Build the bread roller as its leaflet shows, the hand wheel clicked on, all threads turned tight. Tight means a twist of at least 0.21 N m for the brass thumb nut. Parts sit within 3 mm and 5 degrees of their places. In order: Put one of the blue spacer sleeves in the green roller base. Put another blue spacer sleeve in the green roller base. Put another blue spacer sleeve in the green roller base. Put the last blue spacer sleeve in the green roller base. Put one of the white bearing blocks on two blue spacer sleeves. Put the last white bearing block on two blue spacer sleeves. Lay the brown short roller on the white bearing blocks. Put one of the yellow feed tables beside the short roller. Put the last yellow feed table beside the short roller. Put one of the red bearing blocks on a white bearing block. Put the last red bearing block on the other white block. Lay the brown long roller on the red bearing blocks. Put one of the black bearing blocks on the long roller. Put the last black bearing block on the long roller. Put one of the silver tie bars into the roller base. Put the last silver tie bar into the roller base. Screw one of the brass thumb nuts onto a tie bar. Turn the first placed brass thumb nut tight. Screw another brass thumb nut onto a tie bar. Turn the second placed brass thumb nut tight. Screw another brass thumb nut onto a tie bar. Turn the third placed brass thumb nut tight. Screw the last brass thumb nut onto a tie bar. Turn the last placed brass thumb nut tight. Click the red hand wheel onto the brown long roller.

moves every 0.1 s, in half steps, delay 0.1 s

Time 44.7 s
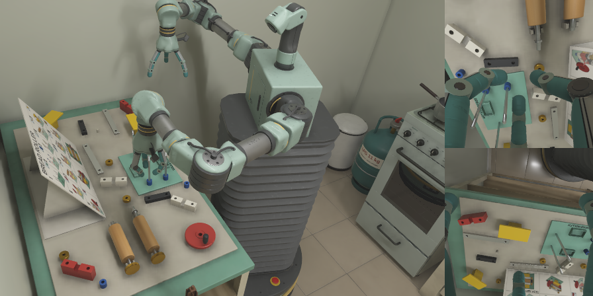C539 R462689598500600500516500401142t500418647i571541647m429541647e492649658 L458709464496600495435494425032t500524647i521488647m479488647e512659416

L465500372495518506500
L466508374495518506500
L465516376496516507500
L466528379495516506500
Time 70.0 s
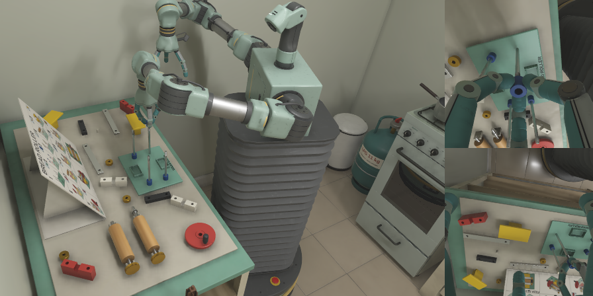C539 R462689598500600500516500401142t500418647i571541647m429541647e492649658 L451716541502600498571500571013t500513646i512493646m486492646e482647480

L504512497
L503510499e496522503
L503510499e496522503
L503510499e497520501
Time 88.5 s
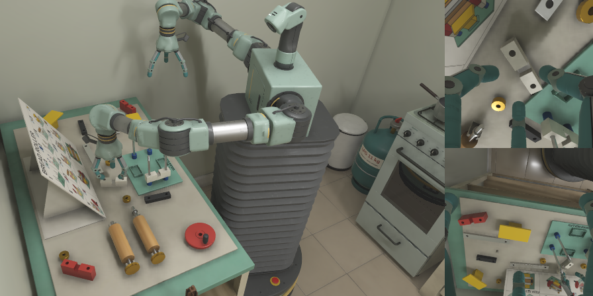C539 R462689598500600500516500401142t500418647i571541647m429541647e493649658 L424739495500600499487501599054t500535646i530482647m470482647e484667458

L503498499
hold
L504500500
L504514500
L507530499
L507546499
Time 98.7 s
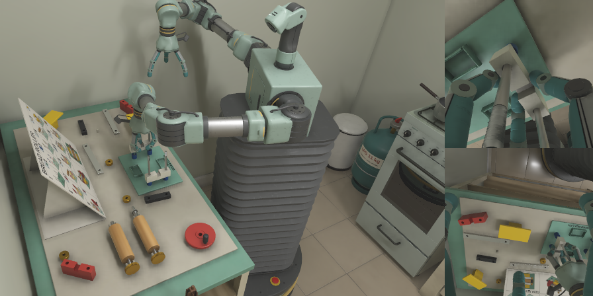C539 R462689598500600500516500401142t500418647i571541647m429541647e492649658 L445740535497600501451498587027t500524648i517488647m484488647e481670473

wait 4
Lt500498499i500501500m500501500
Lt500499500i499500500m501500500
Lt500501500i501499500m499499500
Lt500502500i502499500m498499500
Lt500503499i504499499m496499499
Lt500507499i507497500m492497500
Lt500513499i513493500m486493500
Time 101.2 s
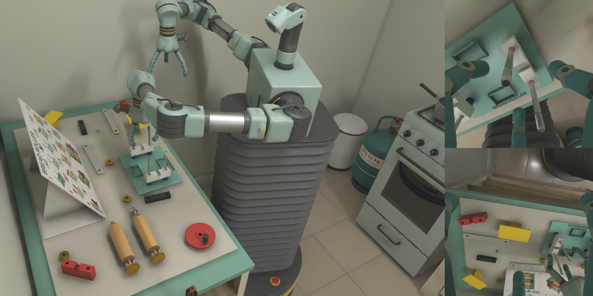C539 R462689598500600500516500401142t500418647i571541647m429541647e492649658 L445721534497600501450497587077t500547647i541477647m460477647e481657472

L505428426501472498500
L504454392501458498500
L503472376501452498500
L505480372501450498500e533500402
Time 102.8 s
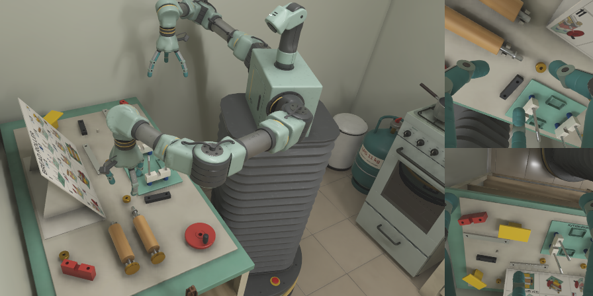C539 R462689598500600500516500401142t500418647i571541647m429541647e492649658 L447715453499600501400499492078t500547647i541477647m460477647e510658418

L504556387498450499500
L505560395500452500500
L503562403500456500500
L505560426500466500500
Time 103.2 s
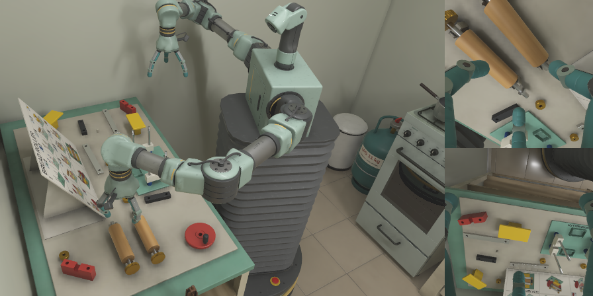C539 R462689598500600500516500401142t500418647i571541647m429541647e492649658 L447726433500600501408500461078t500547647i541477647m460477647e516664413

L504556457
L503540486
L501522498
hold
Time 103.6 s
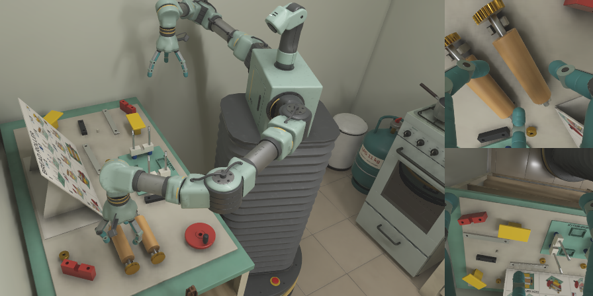C539 R462689598500600500516500401142t500418647i571541647m429541647e492649658 L447736426500600501413500451078t500547647i541477647m460477647e517669412

hold
L504496502
hold
L504506502500498500500
L503522506
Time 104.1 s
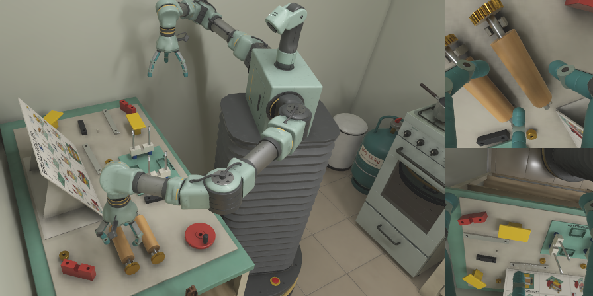C539 R462689598500600500516500401142t500418647i571541647m429541647e492649658 L447736426500600500413500451078t500547647i541477647m460477647e517669412

L503538508498498499500
L503548508
L503548506
L504542505
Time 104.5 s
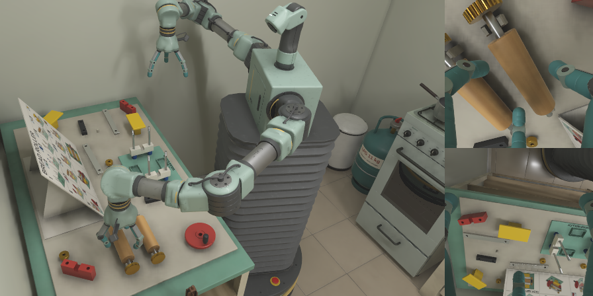C539 R462689598500600500516500401142t500418647i571541647m429541647e492649658 L448744427500600500413500450078t500547647i541477647m460477647e516674413

L504528502
hold
hold
hold
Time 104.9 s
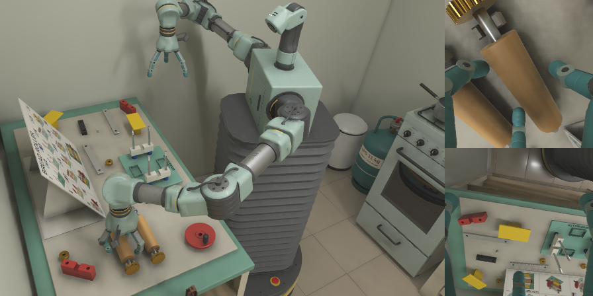C539 R462689598500600500516500401142t500418647i571541647m429541647e492649658 L448748427500600500413500450078t500547647i541477647m460477647e516676413

hold
hold
L502498501
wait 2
Lt500481500i488507500m513507500
hold
Li488507500m513507500
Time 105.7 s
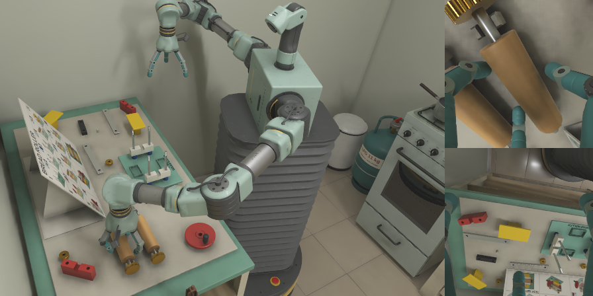C539 R462689598500600500516500401142t500418647i571541647m429541647e492649658 L448748427500600500413500450055t500533648i532481647m469481647e516676413

Lt500492499i490506500m510506499
Lt500488497i489508499m512509498
Lt500484496i489510498m510509498
Lt500480494i488513496
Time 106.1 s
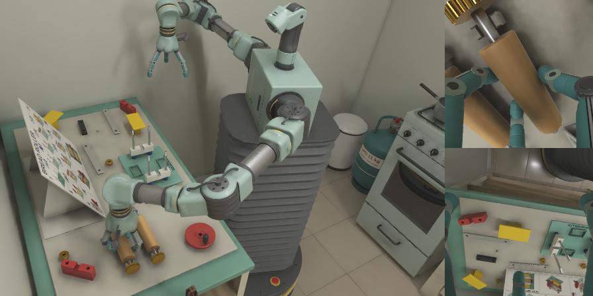C539 R462689598500600500516500401142t500418647i571541647m429541647e492649658 L448749427500600500413500450046t500533648i525482648m476482647e516676413

Lt500477492i489516494
Lt500475490i490518494
L504496502t500473488i492521493
hold
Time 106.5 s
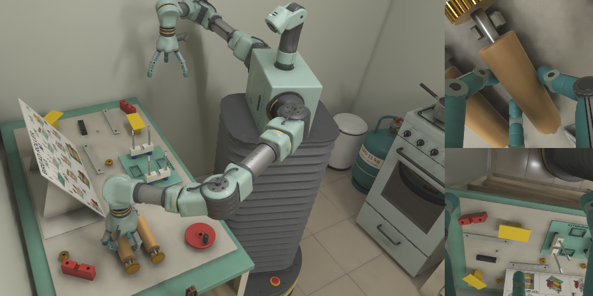C539 R462689598500600500516500401142t500418647i571541647m429541647e492649658 L448749427500600500413500450045t500531648i524482648m477481648e516676413

hold
L504474502t500497499
L503450506t500494498
L503424520t500490497i492519494
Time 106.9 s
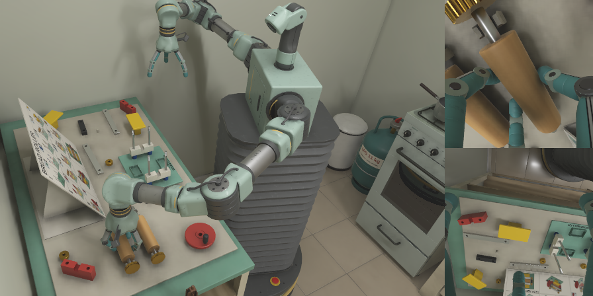C539 R462689598500600500516500401142t500418647i571541647m429541647e492649658 L448745428500600500413500450045t500537648i526488647m479484647e516674413

L505412539499500502500t500480494i493511495m502507498
L508406563498500504500t500473491i493509496m501507499
L510404582497500505500t500470489i494508496
L512406594497500505500
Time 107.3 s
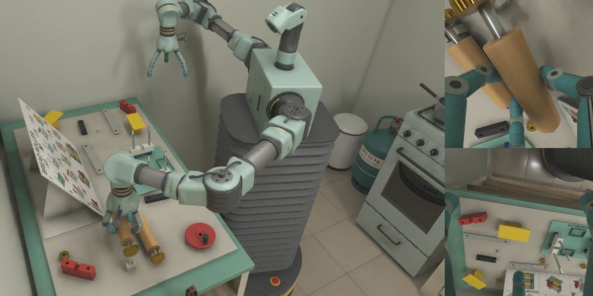C539 R462689598500600500516500401142t500418647i571541647m429541647e493649658 L449730437498600499413498450044t500533648i526485647m479482648e516666413

L512406599497500505500
L513412601497500505500
L513420606497500505500
L515438614497500505500
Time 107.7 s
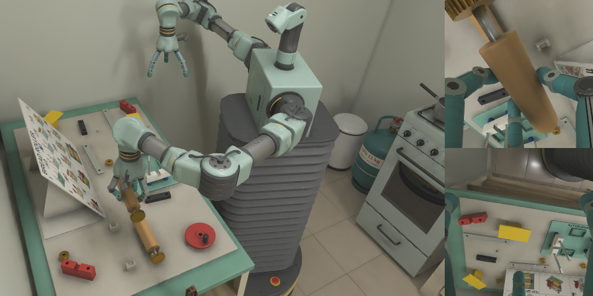C539 R462689598500600500516500401142t500418647i571541647m429541647e492649658 L450715455495600497414494450045t500531647i526483647m479480648e512658416

L516454621497500505500
L516472625497500505500
L517482628497500505500
L516488630497500505500
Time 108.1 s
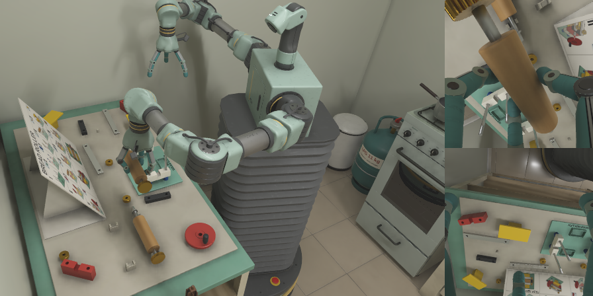C539 R462689598500600500516500401142t500418647i571541647m429541647e492649658 L453709480491599494414489450045t500531647i526483647m478480648e502655426

L516486630499500506500
L516482630499500506500
L517476628499500506500
L517474624497500505500
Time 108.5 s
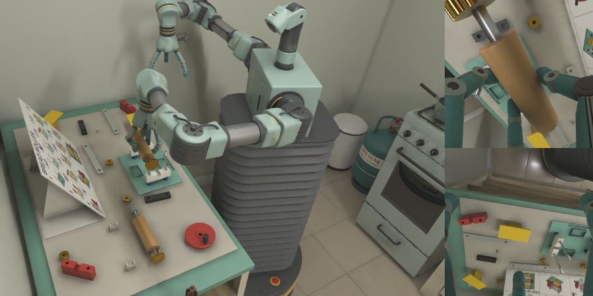C539 R462689598500600500516500401142t500418647i571541647m429541647e492649658 L455706501488599493415486450045t500531647i526483647m478480648e492653441

L515476614497500505500
L512492585e469504574
L509508552
hold
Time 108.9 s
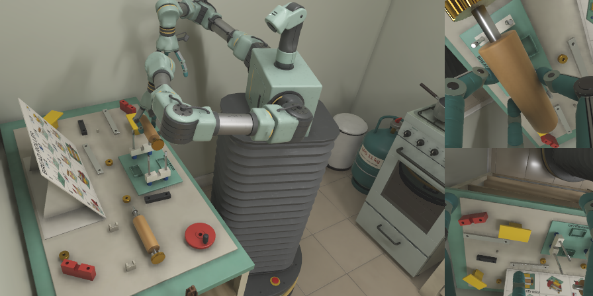C539 R462689599500600500516500401142t500418647i571541647m429541647e492649658 L456705518486599491415483450045t500531647i526483647m478480648e486652455

L503506504
L504498497501500503500
hold
hold
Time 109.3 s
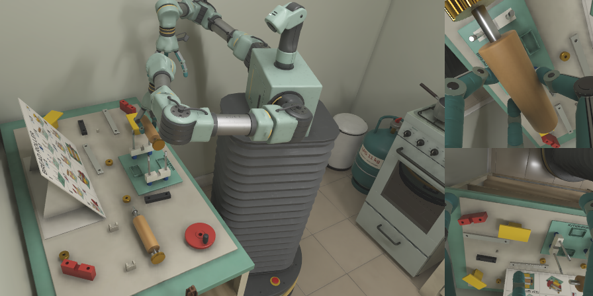C539 R462689598500600500516500401142t500418647i571541647m429541647e492649658 L457706518485598492415483450045t500531647i526483647m478480648e485653456

L500520500504496502500
L498546499505492503500
L499578497
L502592496
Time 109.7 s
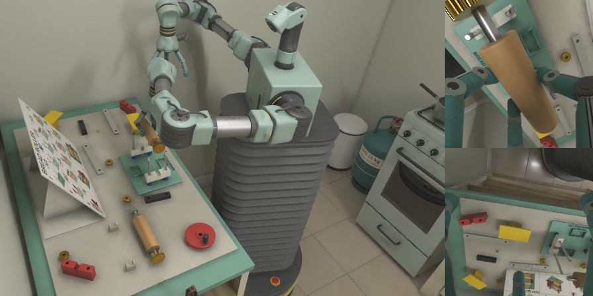C539 R462689598500600500516500401142t500418647i571541647m429541647e492649658 L456716518484598493417483447045t500531647i526483647m478480648e485659455

L504600497
L504598497
L504584497
L504562497
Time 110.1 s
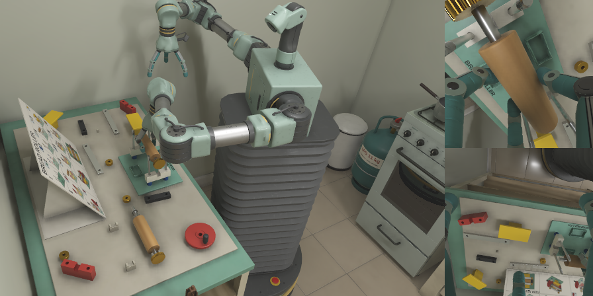C539 R462689598500600500516500401142t500418647i571541647m429541647e492649658 L456731518484599493417483447045t500531647i526483647m478480648e485672455

L504534497
L503512499
hold
hold
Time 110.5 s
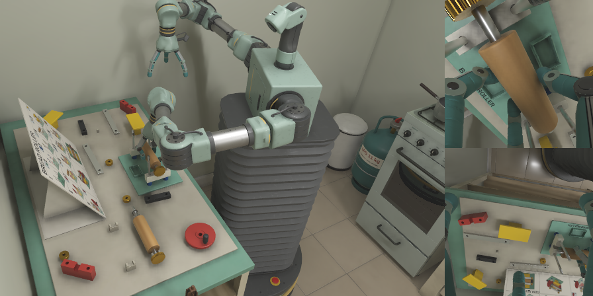C539 R462689598500600500516500401142t500418647i571541647m429541647e492649658 L456736518484598494417483447045t500531647i526483647m478480648e486675455

hold
hold
hold
L504496497
hold
L502496496
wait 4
L504500497
L504504497
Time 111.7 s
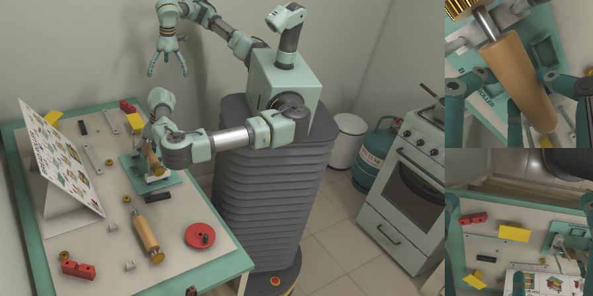C539 R462689598500600500516500401142t500418647i571541647m429541647e492649658 L456736518484598494417483447045t500531647i526483647m478480648e486675454

L504508497
L503510499
L503510499
L503510499
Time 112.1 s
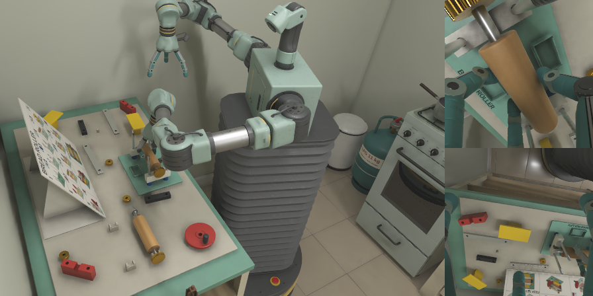C539 R462689598500600500516500401142t500418647i571541647m429541647e492649658 L456739518484598494417483447045t500531647i526483647m478480648e486677455

L503510499
L503510499
L503508499
L503508499
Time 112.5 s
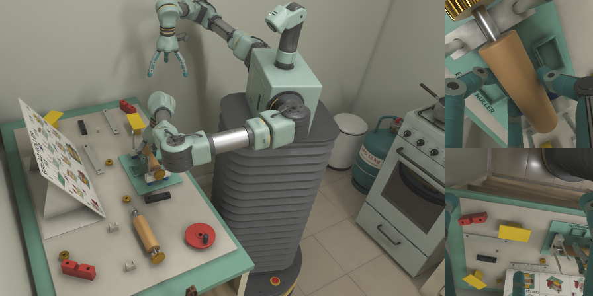C539 R462689598500600500516500401142t500418647i571541647m429541647e492649658 L456741518484598493417483447045t500531647i526483647m478480648e486678455

L504508497
L504510497
hold
hold
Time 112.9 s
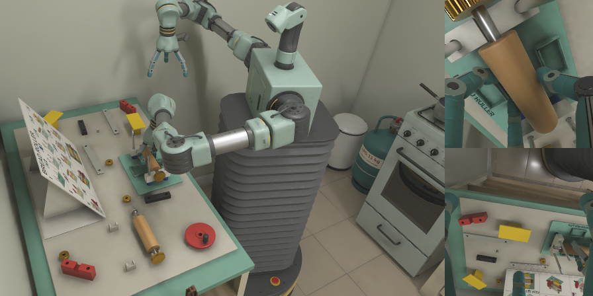C539 R462689598500600500516500401142t500418647i571541647m429541647e492649658 L456743518484598494417483447045t500531647i526483647m478480648e486680455

hold
hold
hold
L503498499
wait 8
L501498498
hold
hold
L503500499t500498500i496511497m502509499
Lt500499500i499504499m500503500
Lt500500499i501499500m499499500
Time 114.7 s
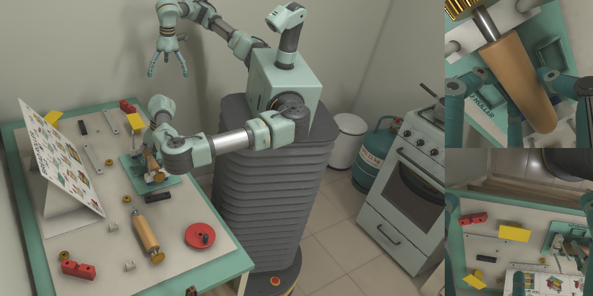C539 R462689598500600500516500401142t500418647i571541647m429541647e492649658 L456743518484598494417483447045t500533648i525484647m479481648e486680455

R500498496 L502494496t500500499i502498500m498498500
R493504483 L502478496t500501499i503498500m496498500
R485512468 L502454496t500503500i504498500m495498500
R476522447 L501426498t500510500i512495500m485496499
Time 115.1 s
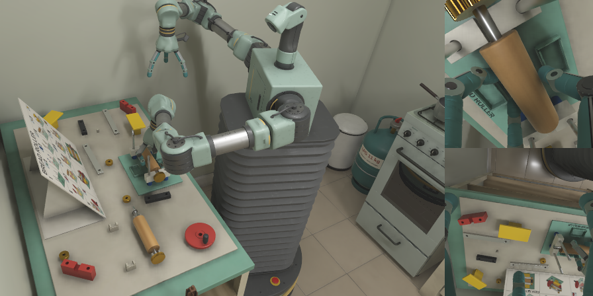C539 R460690596500600500516500401142t500418647i571541647m429541647e490649657 L456740518484598493417483447052t500535647i528480647m475478648e486678454

R466530431 L501410498t500513500i516493499m480495498
R459536418 L503400499t500509500i510496500m486498499
R455540414 L504398497m494500499
R457538417 L507398490i500501500m500502500
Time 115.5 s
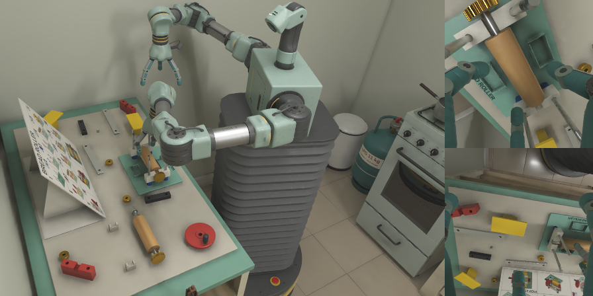C539 R454695585500600500516500401142t500418647i571541647m429541647e480652645 L456726518484598494417483447079t500546647i541475647m459475647e485666454

R462534426 L513402475
R469526441 L527422444
R480518456 L539444416
R490508475 L547466396
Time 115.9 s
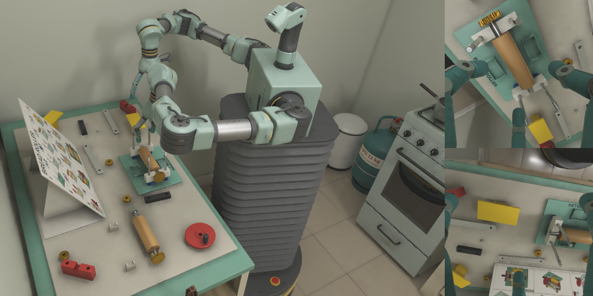C539 R447702572501600500516500401142t500418647i571541647m429541647e473655635 L458710512484598493417483447078t500547647i541476647m459476647e489656446

L550474391e558494401
L548476394e562496406
L546476402e563498413
L536478422e555492432
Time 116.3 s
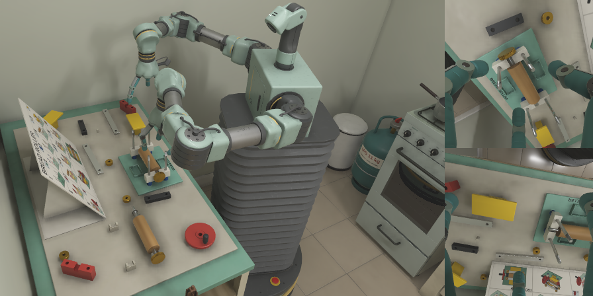C539 R446703570500600500516500401142t500418647i571541647m429541647e473656634 L468705491483598494417483447078t500547647i541476647m459476647e500654429

L527482444
L515490472
hold
L503496499
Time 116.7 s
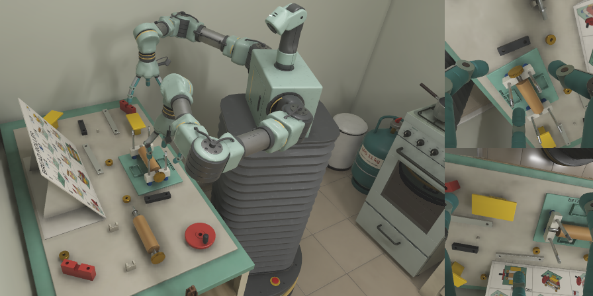C539 R446702570500600500516500401142t500418647i571541647m429541647e473656634 L471703484484598494417483447078t500547647i541476647m459476647e506653422

hold
hold
hold
hold
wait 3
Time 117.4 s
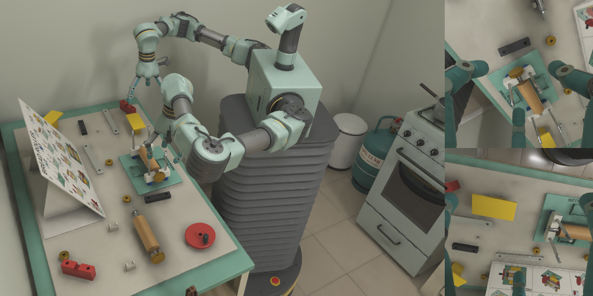C539 R446703570500600500516500401142t500418647i571541647m429541647e473656634 L471703484484598493417483447078t500547647i541476647m459476647e506653422

B500498503
B500493511
B501486523
L502496505 B502478536
B503471548
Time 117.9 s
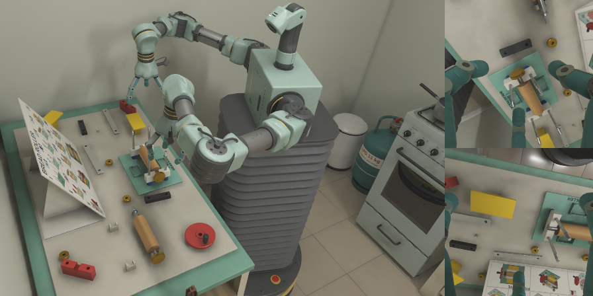C539 R444702567500600500521500402142t500418647i571541647m429541647e466656633 L473703482484598493420483443078t500547647i541476647m459476647e512653424

B504465557
B505460565
R502498501 B505456571
B506454576
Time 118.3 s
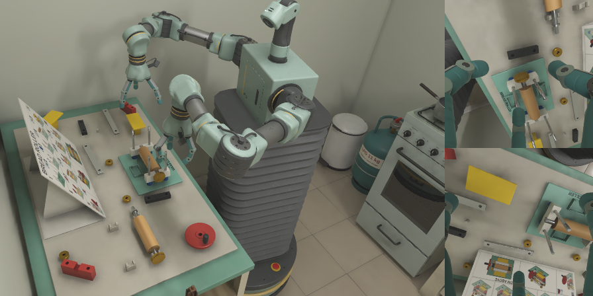C539 R437702560500600500537500407142t500418647i571541647m429541647e445656627 L480703481486598490431483430078t500547647i541476647m459476647e530653431

B506453578
B506453578
B506454576
B506456572
